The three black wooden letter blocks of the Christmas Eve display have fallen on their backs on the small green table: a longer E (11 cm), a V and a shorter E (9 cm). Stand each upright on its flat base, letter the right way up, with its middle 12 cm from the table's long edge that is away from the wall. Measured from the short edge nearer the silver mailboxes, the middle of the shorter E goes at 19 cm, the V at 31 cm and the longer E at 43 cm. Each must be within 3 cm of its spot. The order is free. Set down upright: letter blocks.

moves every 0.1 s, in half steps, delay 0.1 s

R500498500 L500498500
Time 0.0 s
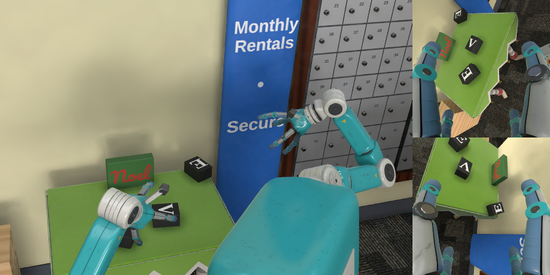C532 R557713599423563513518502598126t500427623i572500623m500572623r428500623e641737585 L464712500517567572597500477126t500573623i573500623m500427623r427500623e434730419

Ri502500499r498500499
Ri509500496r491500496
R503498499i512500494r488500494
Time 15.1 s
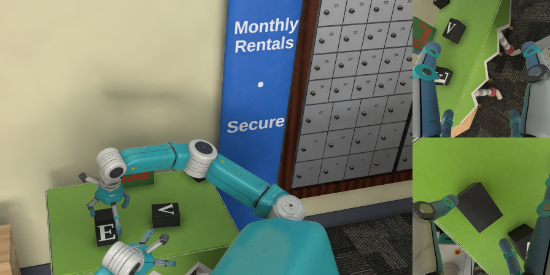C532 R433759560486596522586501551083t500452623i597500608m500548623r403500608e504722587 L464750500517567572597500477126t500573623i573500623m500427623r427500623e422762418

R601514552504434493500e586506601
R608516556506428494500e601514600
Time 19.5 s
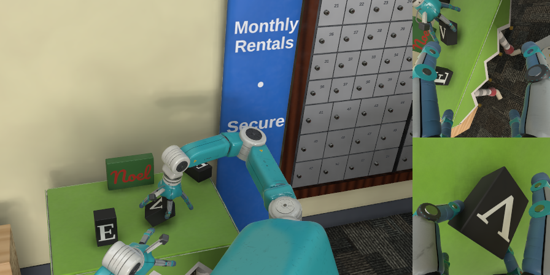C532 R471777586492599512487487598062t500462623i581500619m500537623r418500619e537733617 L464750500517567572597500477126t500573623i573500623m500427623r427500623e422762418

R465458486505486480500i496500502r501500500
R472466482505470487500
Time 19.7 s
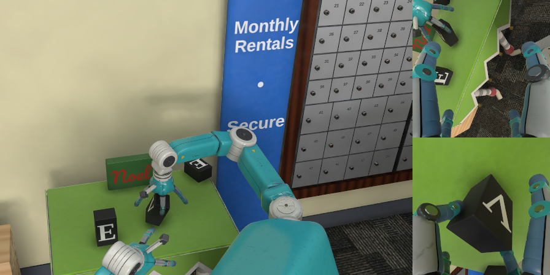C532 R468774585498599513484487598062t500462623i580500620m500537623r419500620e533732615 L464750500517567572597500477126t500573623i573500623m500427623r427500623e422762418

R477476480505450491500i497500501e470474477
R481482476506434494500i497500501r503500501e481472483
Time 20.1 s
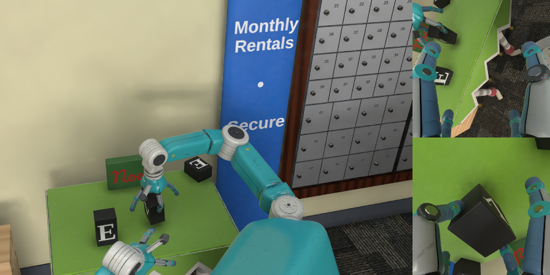C532 R463770581499599517446485583062t500462623i576500621m500537623r421500620e526728610 L465750500517567572597500477126t500573623i573500623m500427623r427500623e422761418

R486492474507420492500e481498487
R486490472507420492500e481498487
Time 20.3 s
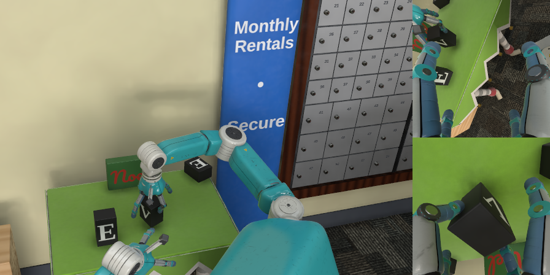C532 R461769577496598519419486557062t500462623i576500622m500537623r423500621e523727608 L464750500517567572597500477126t500573623i573500623m500427623r427500623e422762418

R486494474510420491500
R486492474510422489500
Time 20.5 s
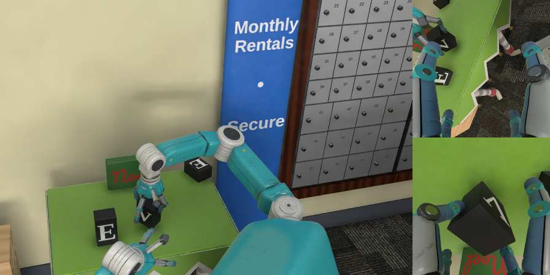C532 R459769575494598520405488530062t500462623i576500622m500537623r423500621e521727607 L464750500517567572597500477126t500573623i573500623m500427623r427500623e422762418

R488492475510424489500
R487496476510426489500
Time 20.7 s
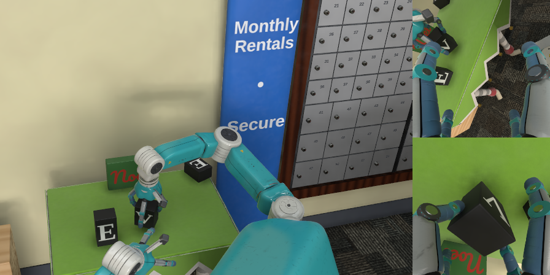C532 R458769573493597521401491509062t500462623i576500622m500537623r424500622e519727606 L464750500517567572597500477126t500573623i573500623m500427623r427500623e422762418

R490500480510438491500
R493504483507454492500
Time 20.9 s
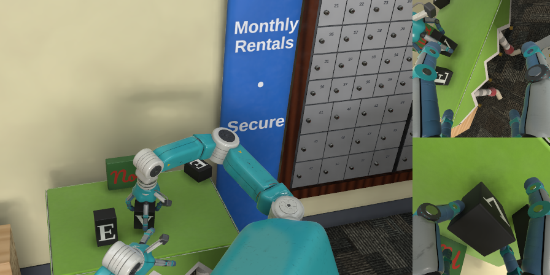C532 R456769570490597523403496478062t500462623i576500622m500537623r424500622e517727604 L464750500517567572597500477126t500573623i573500623m500427623r427500623e422762418

R497506490506472496500
R499506496503486499500
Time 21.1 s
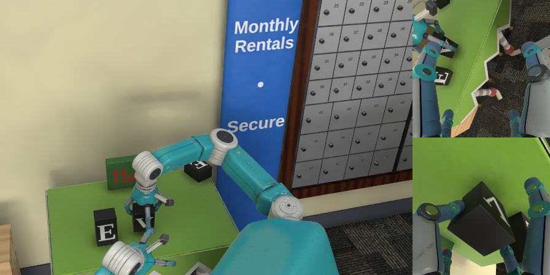C532 R456770569490597524406498466062t500462623i576500622m500537623r424500622e516728603 L464750500517567572597500477126t500573623i573500623m500427623r427500623e422762418

R501502498
hold
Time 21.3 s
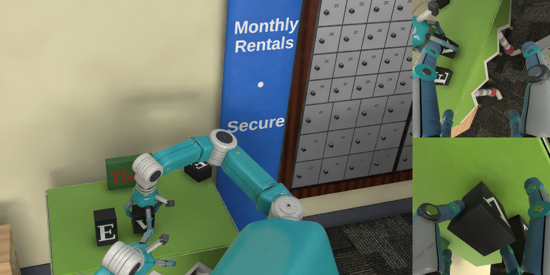C532 R456771569489596524407498464062t500462623i576500622m500537623r424500622e516728603 L464750500517567572597500477126t500573623i573500623m500427623r427500623e422762418

hold
R499504502487500495500
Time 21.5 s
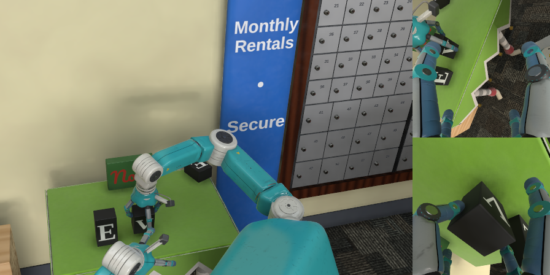C532 R456771569489596524407498464062t500462623i576500622m500537623r424500622e516728603 L464750500517567572597500477126t500573623i573500623m500427623r427500623e422762418

R499514504475500492500
R498520506475502492500
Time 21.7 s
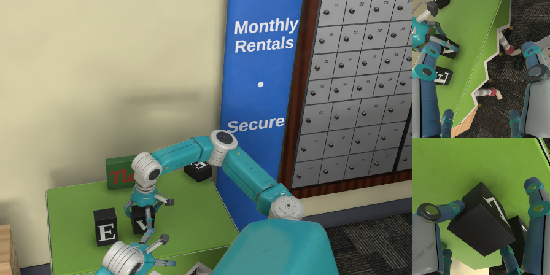C532 R455773569492599515407498464062t500462623i576500622m500537623r424500622e516731605 L464750500517567572597500477126t500573623i573500623m500427623r427500623e422762418

R499520504481502493500
R499516502489500496500
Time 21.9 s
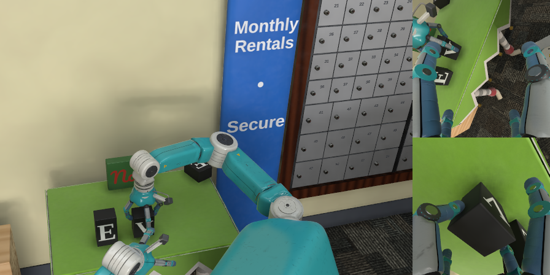C532 R455775569495600508406498465062t500462623i576500622m500537623r424500622e517733606 L464750500517567572597500477126t500573623i573500623m500427623r427500623e422762418

R502508501
R503502499
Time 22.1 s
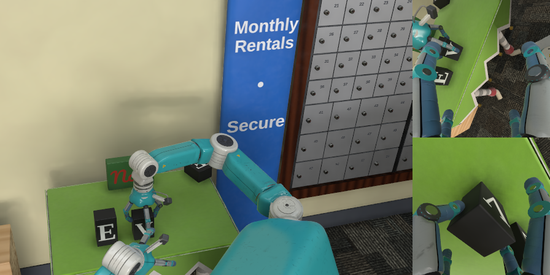C532 R455776569496600506406498465062t500462623i576500622m500537623r424500622e517734606 L464750500517567572597500477126t500573623i573500623m500427623r427500623e422762418

hold
hold
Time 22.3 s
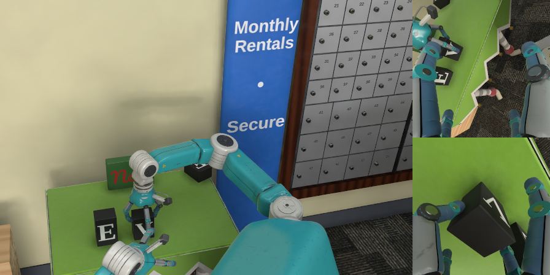C532 R455776569496600506406498465062t500463623i576500622m500538623r424500622e517734606 L464750500517567572597500477126t500573623i573500623m500427623r427500623e422762418

hold
Rt500504499m500494499
Rt500499500m500499500
Rt500498500m500501500
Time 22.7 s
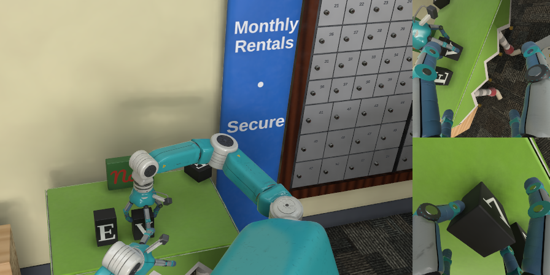C532 R455777569496600506406498465062t500462623i576500622m500538623r424500622e517734606 L464750500517567572597500477126t500573623i573500623m500427623r427500623e422762418

Rt500497500m500503500
R503496499t500497500m500504500
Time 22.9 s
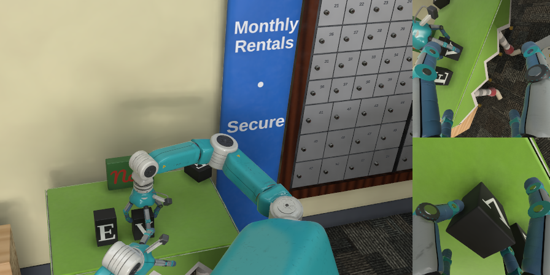C532 R455777569496600506406498465066t500460623i576500622m500539623r424500622e517734606 L464750500517567572597500477126t500573623i573500623m500427623r427500623e422762418

Rt500493500i506500497m500508500r494500497
Rt500493500i513500493m500508500r488500493
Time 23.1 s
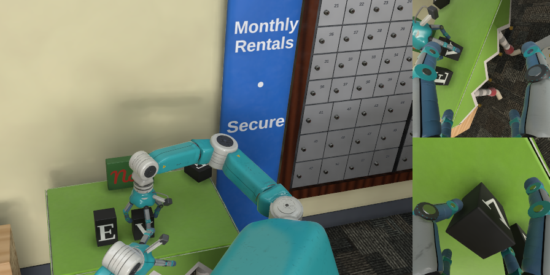C532 R455777569496600506406498465071t500458623i576500621m500542623r423500621e517734606 L464750500517567572597500477126t500573623i573500623m500427623r427500623e422762418

Ri514500492r487500492
Ri513500491r489500493
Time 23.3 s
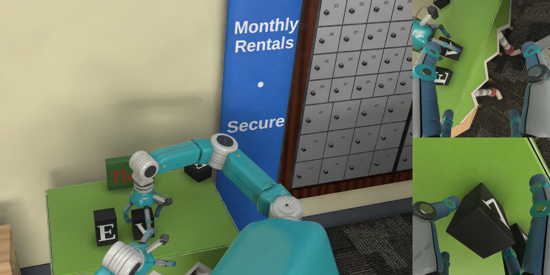C532 R455777569496600506406498465079t500454623i584500618m500546623r416500618e517734606 L464750500517567572597500477126t500573623i573500623m500427623r427500623e422762418

Ri509500493r491500493
R501492498i506500495r494500495
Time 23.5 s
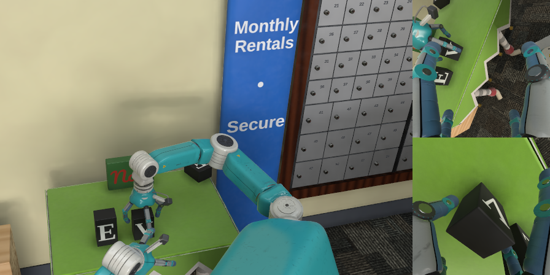C532 R455777569496600506406498465082t500453623i592500612m500548623r407500612e517734606 L464750500517567572597500477126t500573623i573500623m500427623r427500623e422762418

R501486498i504500497r497500497
R501472498
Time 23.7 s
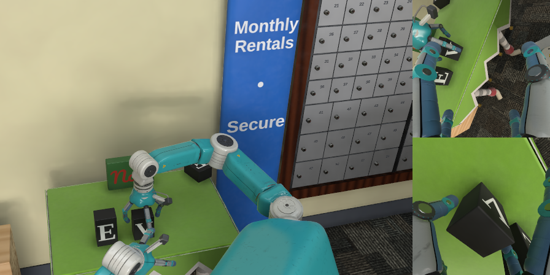C532 R455776569496600506406498465082t500452623i595500609m500548623r408500612e517733606 L464750500517567572597500477126t500573623i573500623m500427623r427500623e422762418

R503456499e502476494
R508444503500506500500r495500495e508470496
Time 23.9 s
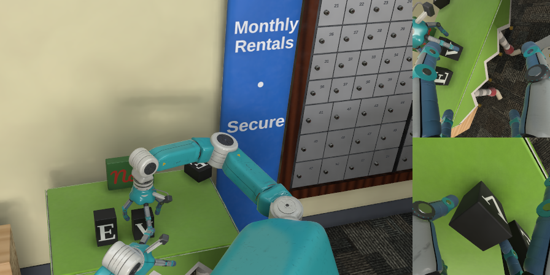C532 R455773569496600506406498465082t500452623i596500609m500548623r408500612e517733606 L464750500517567572597500477126t500573623i573500623m500427623r427500623e422762418

R513440511499514502500e513468500
R521454526499530504500
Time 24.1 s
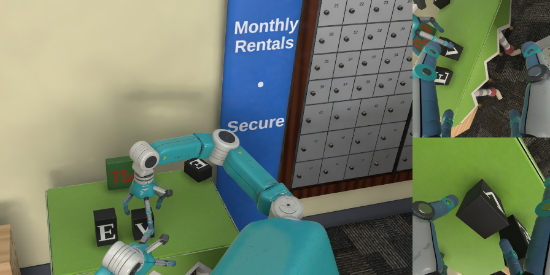C532 R456767570496600506405498468082t500452623i596500609m500548623r407500612e518729605 L464750500517567572597500477126t500573623i573500623m500427623r427500623e422762418

R532468543501546504500r497500497
R541484560500562506500r497500497
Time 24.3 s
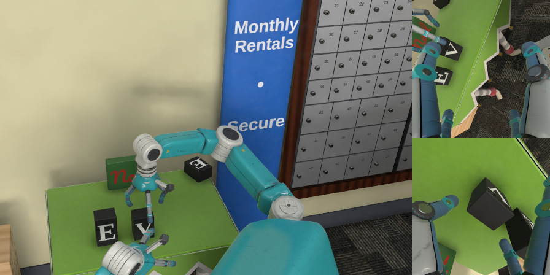C532 R460762575495600507401496486082t500452623i596500609m500548623r407500611e523726607 L464750500517567572597500477126t500573623i573500623m500427623r427500623e422762418

R547498571499572508500
R552506577499578510500
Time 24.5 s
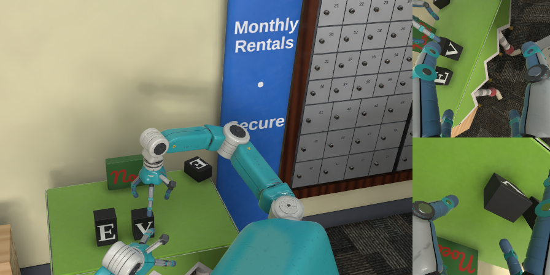C532 R464762582494599508401493512082t500452623i596500609m500548623r407500612e530726612 L464750500517567572597500477126t500573623i573500623m500427623r427500623e422762418

R552506577499578510500
R550506576498578512500
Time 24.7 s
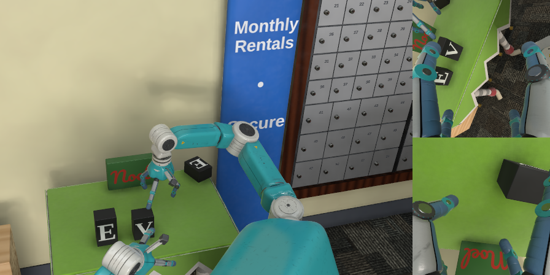C532 R469763589493599509406490534082t500452623i596500609m500548623r407500612e534726614 L464750500517567572597500477126t500573623i573500623m500427623r427500623e422762418

R549506578498580512500
R552504577496580511500e576498518
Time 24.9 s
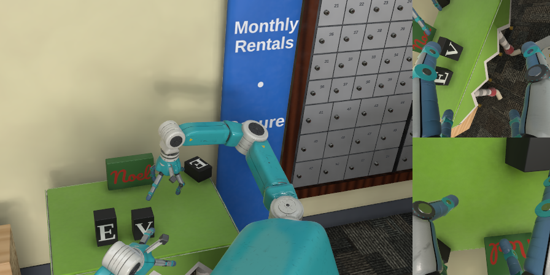C532 R475764599491599511426486566082t500452623i596500609m500548623r407500612e546727618 L464750500517567572597500477126t500573623i573500623m500427623r427500623e422762418

R552504577495578513500
R552506577497578516500
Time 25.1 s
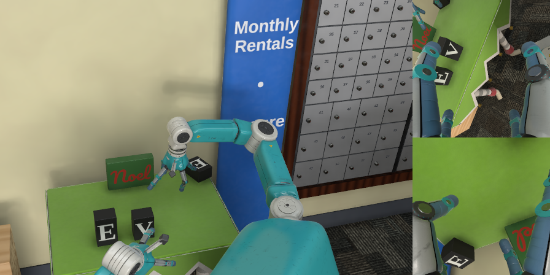C532 R480764608490599513449484584082t500452623i596500609m500548623r407500612e554727620 L464750500517567572597500477126t500573623i573500623m500427623r427500623e422762418

R552508577495578515500
R550504576495578515500
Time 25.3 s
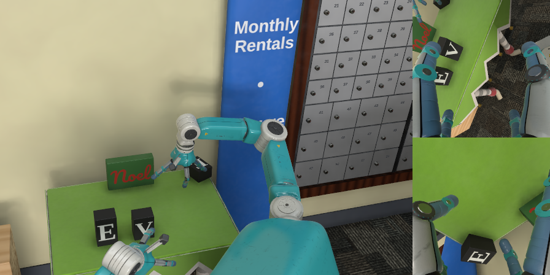C532 R484766614488598514469483594082t500452623i596500609m500548623r407500612e558727620 L464750500517567572597500477126t500573623i573500623m500427623r427500623e422762418

R550504576495578515500
R551506579493578514500
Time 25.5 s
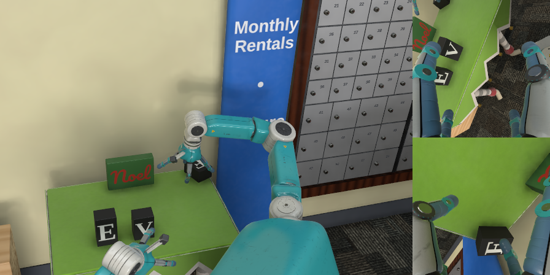C532 R491767625487598516506485599082t500452623i596500609m500548623r407500612e569728620 L464750500517567572597500477126t500573623i573500623m500427623r427500623e422762418

R552504577492578516500
R550506576494576517500
